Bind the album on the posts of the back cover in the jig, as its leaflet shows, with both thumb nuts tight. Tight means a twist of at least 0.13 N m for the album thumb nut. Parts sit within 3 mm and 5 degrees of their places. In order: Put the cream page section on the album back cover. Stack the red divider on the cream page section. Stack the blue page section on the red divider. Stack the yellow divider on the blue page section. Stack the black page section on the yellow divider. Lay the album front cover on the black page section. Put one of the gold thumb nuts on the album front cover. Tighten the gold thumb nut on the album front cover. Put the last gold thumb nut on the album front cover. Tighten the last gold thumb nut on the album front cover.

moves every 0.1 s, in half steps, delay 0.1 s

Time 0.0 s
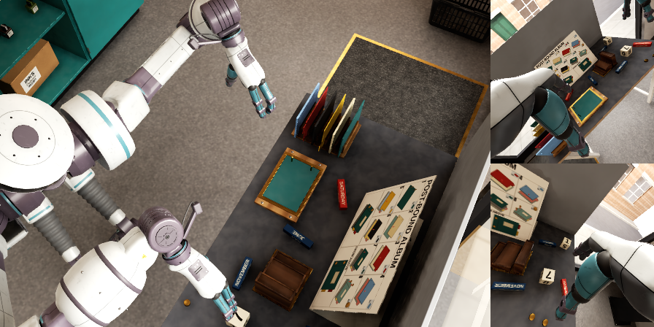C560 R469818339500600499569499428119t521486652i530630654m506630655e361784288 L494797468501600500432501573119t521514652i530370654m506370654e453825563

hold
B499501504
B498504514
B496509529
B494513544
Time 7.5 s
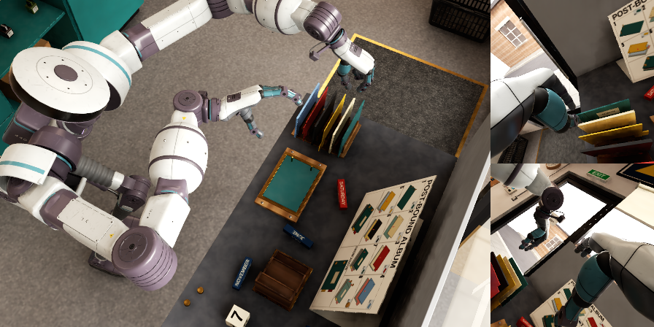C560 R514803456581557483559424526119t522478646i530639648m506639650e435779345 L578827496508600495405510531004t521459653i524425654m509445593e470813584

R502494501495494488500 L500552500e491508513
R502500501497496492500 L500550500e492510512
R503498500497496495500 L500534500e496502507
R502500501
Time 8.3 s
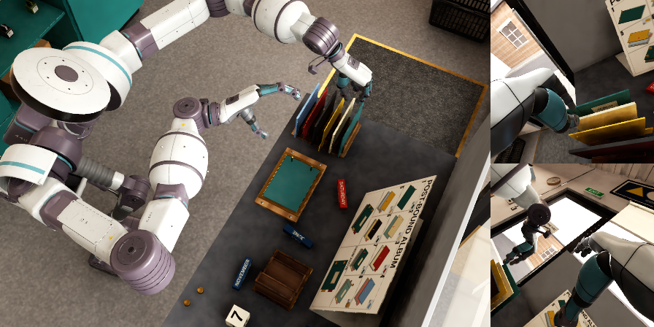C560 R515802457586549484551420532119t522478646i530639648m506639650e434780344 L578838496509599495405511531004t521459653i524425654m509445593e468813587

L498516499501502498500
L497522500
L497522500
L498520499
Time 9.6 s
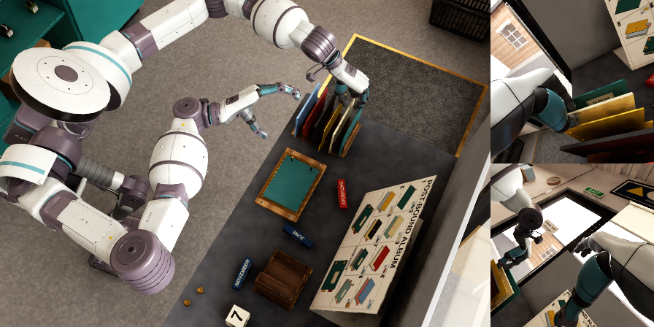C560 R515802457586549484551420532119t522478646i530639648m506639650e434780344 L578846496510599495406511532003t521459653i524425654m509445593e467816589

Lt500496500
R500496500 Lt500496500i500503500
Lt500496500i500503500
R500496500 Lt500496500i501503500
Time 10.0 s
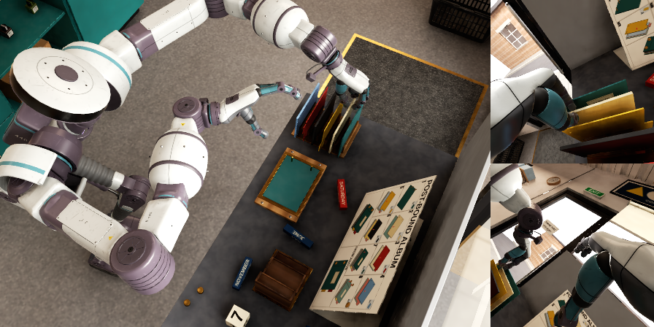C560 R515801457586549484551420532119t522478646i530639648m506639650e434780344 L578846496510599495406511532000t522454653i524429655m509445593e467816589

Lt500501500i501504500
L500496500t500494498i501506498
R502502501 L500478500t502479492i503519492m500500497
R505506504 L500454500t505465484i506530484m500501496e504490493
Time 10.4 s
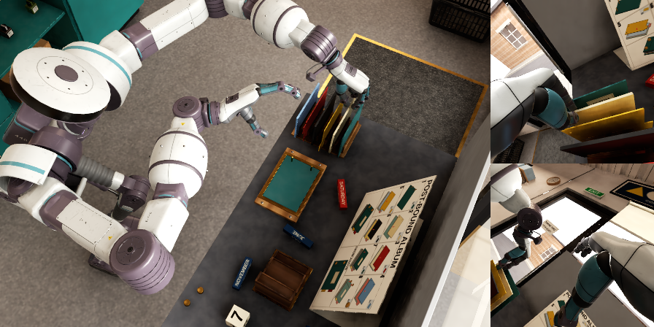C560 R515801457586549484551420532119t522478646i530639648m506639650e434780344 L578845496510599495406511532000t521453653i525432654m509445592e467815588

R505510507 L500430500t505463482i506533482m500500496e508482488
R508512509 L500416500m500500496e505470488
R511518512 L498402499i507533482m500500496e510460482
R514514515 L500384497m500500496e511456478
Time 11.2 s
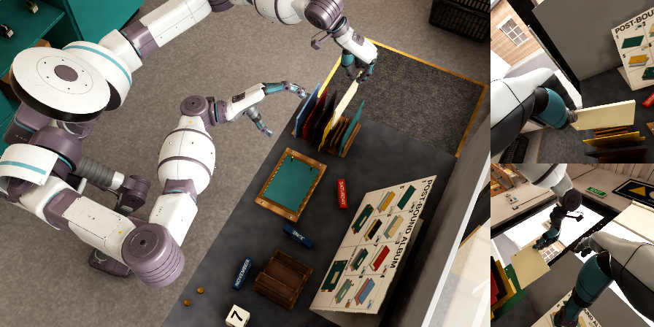C560 R520807463586549484551420532119t522478646i530639648m506639650e440784350 L574809495504600493403505526000t520451652i525433654m509445582e471800581

R519522521e517508523 L455506485492476530500
R519520521e517510520 L455510485491476532500m500499498
R518518518e517512523 L452510482491476532500
R518518516e515514516 L449510483493476533500
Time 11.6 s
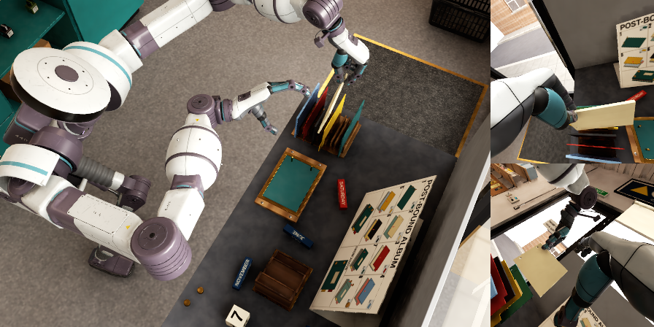C560 R524812467586549484551420532119t522478646i530639648m506639650e444786354 L563810491484598485402485509000t520451652i525433654m509445579e472798579

R519518508e511512509 L451512484493476533500
R517516504e508510507 L453512484491476532500
R517512502e504508501 L452512485491476532500
R516508500e504510501 L454510486491478532500
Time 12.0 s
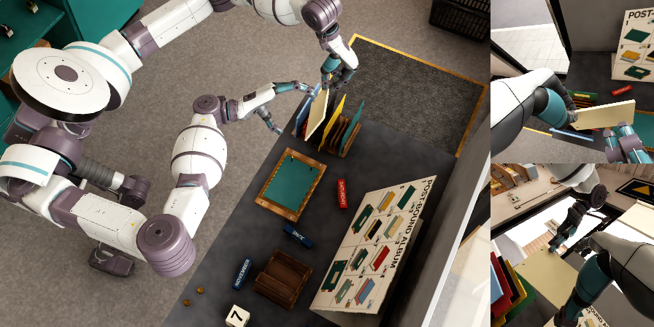C560 R528815468586549484551420532119t522478646i530639648m506639650e446788356 L552813487466591475407464494000t520451652i525433654m509444579e472798578

R514508499e503508500 L461510490493482526500
R513508498e502504501 L471508491494486519500t508465483i507533483
R510508498 L485506495498492511500
R507504498 L496500499
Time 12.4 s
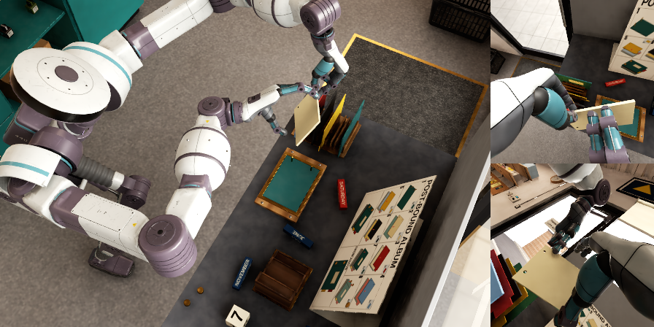C560 R530816468586549484551420532119t522478646i530639648m506639650e446789356 L546814485457584467414451486000t520451652i525432654m509444579e472799578

hold
hold
hold
R509508502504502498500t500500501i500499501m500498501
R519518503510504498500t500503503i500496503m500494503
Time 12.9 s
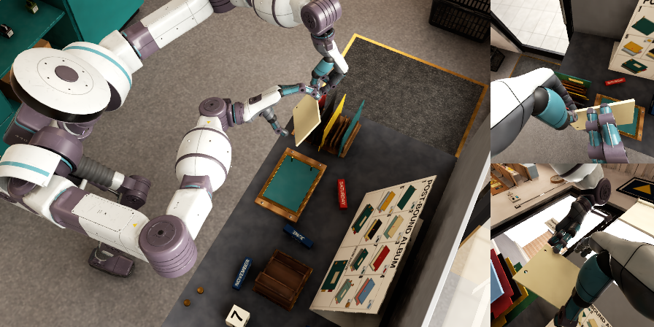C560 R531817468586549484551420531119t522478646i530639648m506639650e447791357 L546814485457584467414451486000t520451652i525432654m509444579e473799577

R523524504511506496500t500504503i500495503
R520522504510506498500t500506503i500494504m500495503
R511514502507504498500t500505502i500494503m500495502
Rt500505503i500494503m500495502e503502505
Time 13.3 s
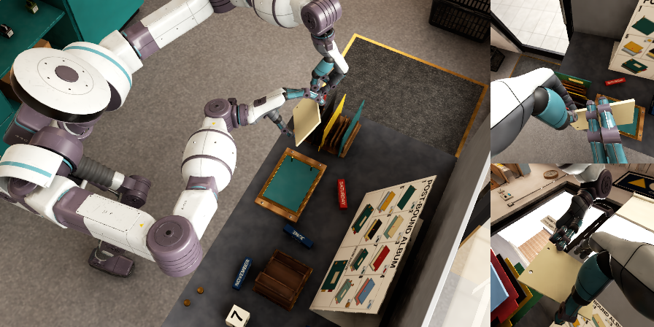C560 R535821469586549485551417523119t522482650i530633652m506633653e450797359 L546814485457584467414451486000t520451652i525432654m509444579e473799577

Ri500494502m500495501
Rt500504501i500495501m500496500 Lt509465483
Rt500506502i500496500m500495500
Ri500504499m500495500 L503500500497500500500
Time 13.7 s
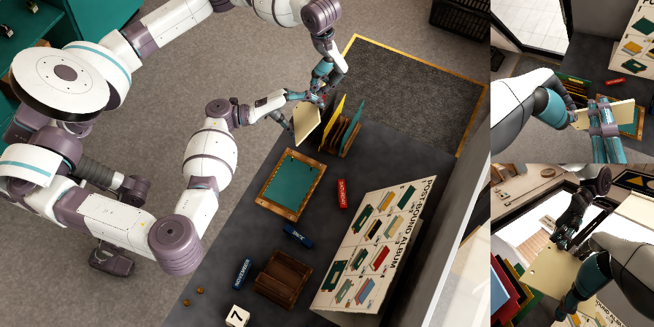C560 R535821469586548485551417523118t522486651i530623656m506627654e450796359 L545814485457584468414451486000t521451652i525432654m509444579e472799578

Rt500504501m500494500
Rt500502501m500495500
Rt500502500m500499500
Rt500507502i500497501m500499500 L498500499
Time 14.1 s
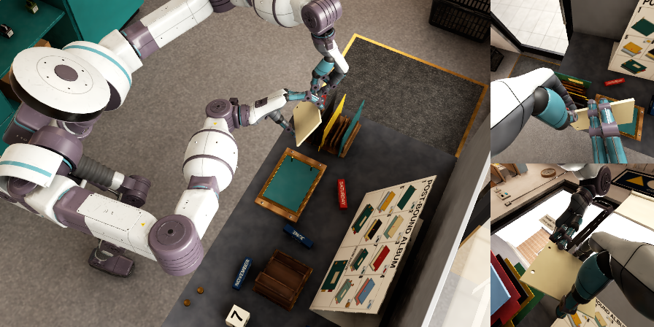C560 R535821469586549485551417523116t521488652i530627654m506622654e450796359 L546814485457584467414450486000t521451652i525432654m509444579e472799578

Rt500512503i500494502m500497501
Rt500513503i500493502m500496501
Ri500494502m500494501
hold
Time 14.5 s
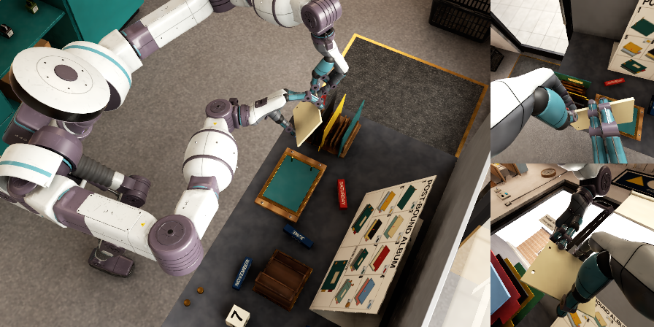C560 R535821469586548485551417523112t521491653i530623656m506622655e450796359 L546814485457584467414450486000t521451652i525432654m509444579e472799578

Rm500494500 Lt507473488i505525488
R502498501t501512503i500496501 Lt502490497i501509497
L500498500t500501500i500499500
R502498501 Le501504498
R502496501 L502498501t500501500
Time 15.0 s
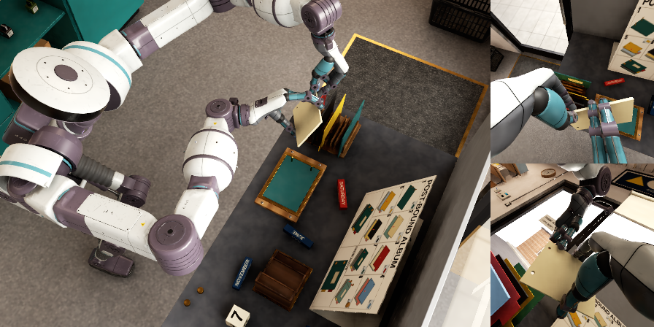C560 R535821469586548485551417523112t521489653i530622656m506621655e450796359 L546814485457584467414450486000t520453652i524430655m509444579e472799578

L502498501i500500499
R502494501 Lt501502500i500498500
L499498502t501502500i500498500
R502498501 L503494503
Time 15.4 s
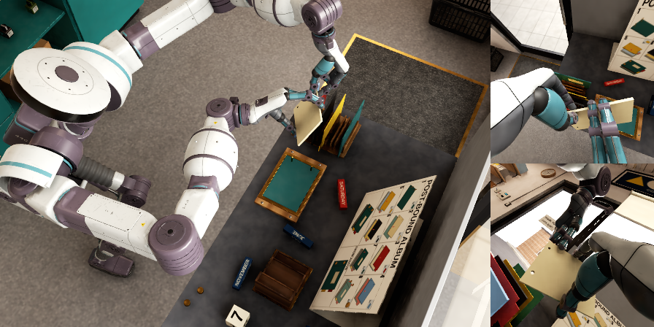C560 R535820469586548485551417523112t521489653i530622656m506621655e450796360 L546813485457584467414450486000t521455652i525428654m509444579e473799578

L509482508
R500504497 L517470514501502498500
R497510492503502505500 L522468524504508493500
R493514486505506512500e500500497 L525478529506514487500t500501500m500500502e497492500
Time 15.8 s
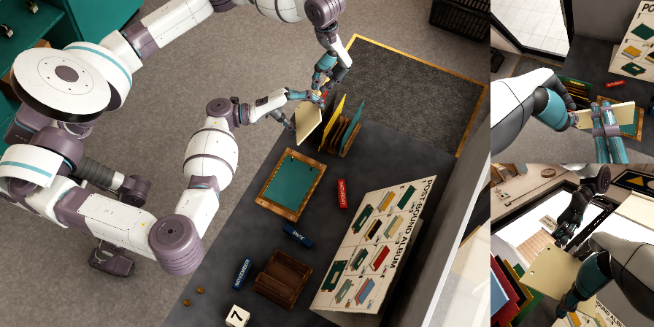C560 R535821468585550485552417522112t521490653i530622656m506621655e450797359 L549808488458585468413452488000t521456653i525428654m509444579e473796576

R493520478510512519500e498500499 L521502531510520479500t500502500i499499500m500501509e493508515
R492526472513516525500e500508497 L514524530511522475500m500501506
R494530471515518529500e503516497 L506536529509524474500t500502501i499498501m500503506
R495526469515520529500e503514500 L506536529509524474500m500502505
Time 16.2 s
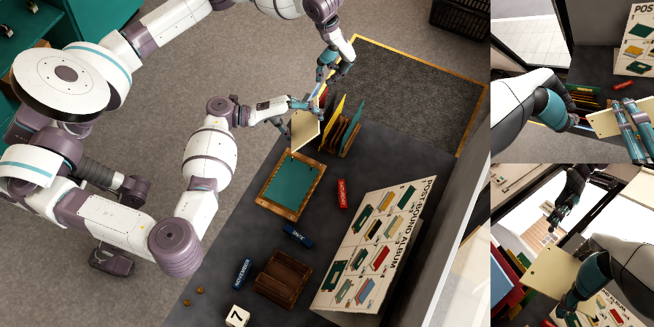C560 R534827463574564482567426509112t521490653i530622656m506621655e450799358 L553812495468593481406467499001t521458653i524426655m509446586e470799581

R493526468515520529500e501510498 L506534529509524474500
R493530468515520529500e501514496 L506536529509524474500
R493528468515518529500e500514494 L506534529508524475500m500499502
R493528468515518529500 L506534529508524475500
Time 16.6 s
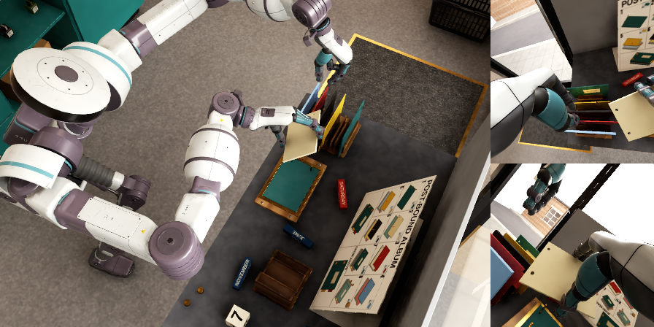C560 R532834456557580481580441492112t521490653i530622656m506621655e450802357 L555819501483598492402485515002t521458654i524425655m509447591e465804589

R493528468515520529500 L506538529508524475500m500499502
R495530466515520529500 L506544526510522477500m500499502
R496528468515518529500e500516494 L506558521507516482500e473534535
R497530466515518529500e498514493 L504568514505512488500e480536530
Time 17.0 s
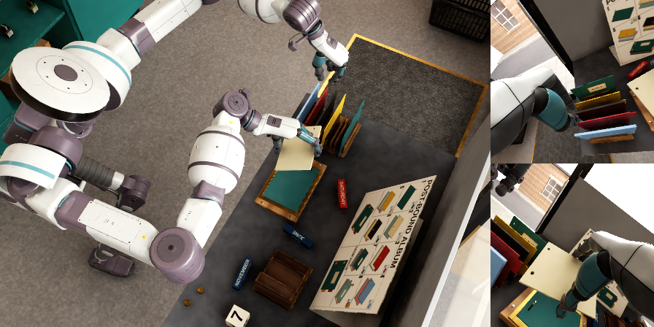C560 R530841449537592484588460475112t521490653i530622656m506621655e450806355 L557828507499600500404499529002t521459654i524425655m509446593e459809597

R496530468515518529500 L502566507501506493500e486532520
R495528466515518529500 L500550503500502497500
R495530466515518529500 L500530500
R496532465513518527500 L500510500
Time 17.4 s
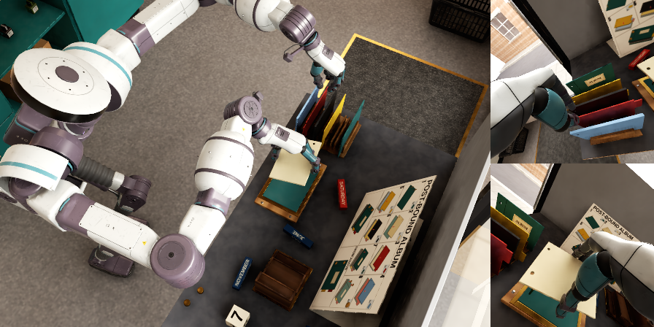C560 R528847443515598491590483460112t521490653i530622656m506621655e449811353 L557839508501600501405501532002t521459654i524425655m509446593e457814600

R496542468513518525500e497522492
R497552473511514520500
R499552486505508512500
R498550496
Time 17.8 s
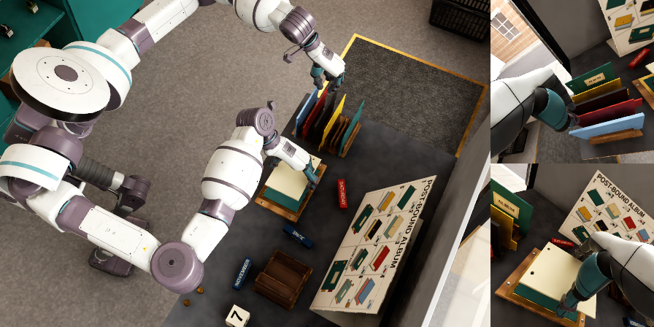C560 R527857438500600498587499451112t521490653i530622656m506621655e449817351 L557839508501600501405501532002t521459654i524425655m509446593e457813600

R500526503
R499510502
hold
hold
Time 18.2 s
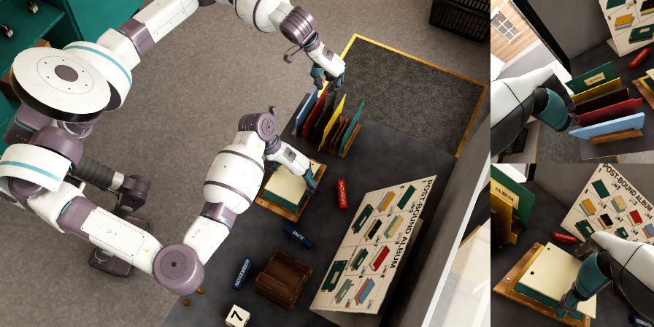C560 R527861438500600497587499451112t521490653i530622656m506621655e449819351 L557839508501600501405501532002t521459654i524425655m509446593e457813600

R500500500503500497500 L498508499
R500502500504500495500 L498518499
R498502499504500495500 L498522499
R498502499504498495500t501514503i499498500 L500520500
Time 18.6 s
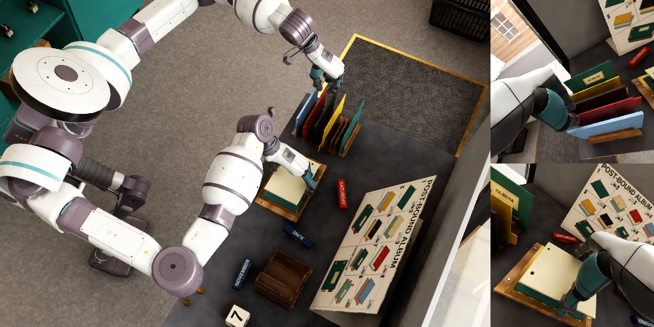C560 R527861438502600499587498451112t521490653i530622656m506621655e448820350 L557842508501600501405501532002t521459654i524425655m509446593e456814601

R498508499 L500518500
R498514499501500498500 L500516500
R500518500 L500516500e499510502
R500522500 L502516501e502512501
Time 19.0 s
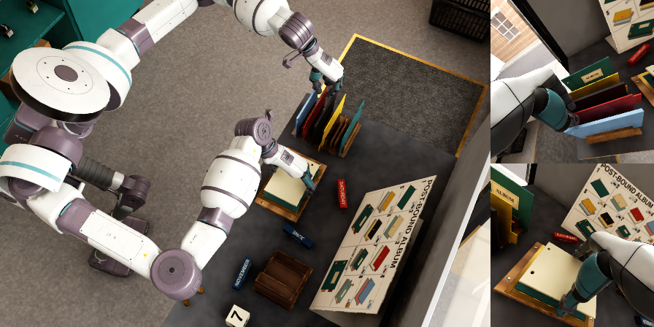C560 R526864438504600501587497451111t522491653i529623656m506621655e447822349 L557845508501600501405501532002t521459654i524425655m509446593e456815601

R500526500e502510501 L500510500
R500530500t499513503 Le500502500
R503508500
hold
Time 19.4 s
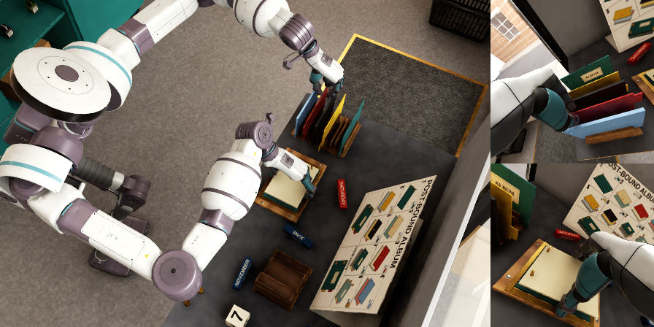C560 R526868438503600501587497451111t521490653i529622656m506621655e447824349 L557847508501600501405501532002t521458654i524425655m509446593e456816601

R500500500
hold
Rt500510502i500499500m501496500 Lt500497500i500503500
Rt500503501i500500501m500499500 Lt501494500i501506500
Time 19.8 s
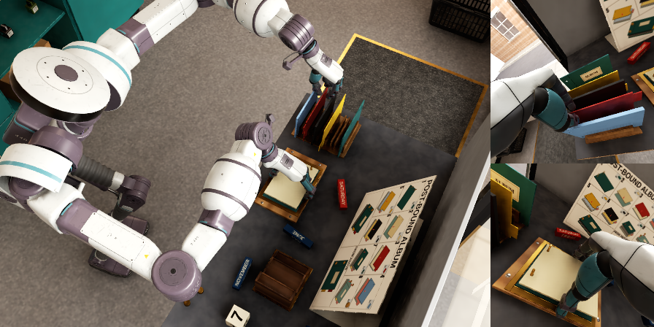C560 R527869438504600501587497451111t521490653i529622656m506621655e447824349 L557847508501600501405501532001t521458654i524426655m509446593e456816601

R500498500t500499500i500501500m500501500 Li501507500
R500496500 Lt500494500i501507500
Rt500499500i500501500m500501500 Lt500495500
R500496500t500497499i500504499m500504500 Lt501486495i502515494m500500498
